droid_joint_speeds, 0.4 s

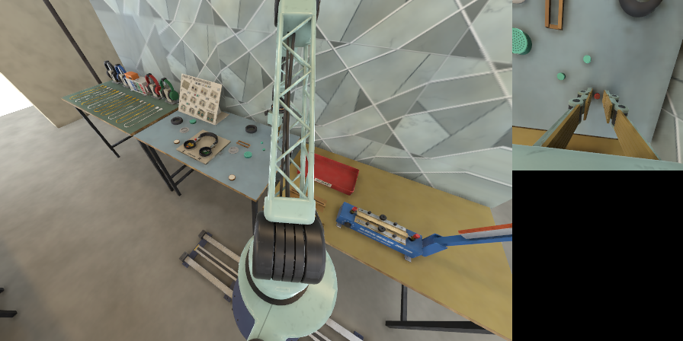R joints 64 53 97 0 30 -64, 393 -734 26, 0 0 -100, 0 -100 0, 28. Torso joints 205. Base. Camera 20 143 792, 34 -57 -75, -86 -52 0

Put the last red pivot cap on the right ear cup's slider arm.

[0.00, 0.00, 0.00, 0.00, 0.00, 0.00, 0.94, 0.000, 0.000, 0.000, 0.000]
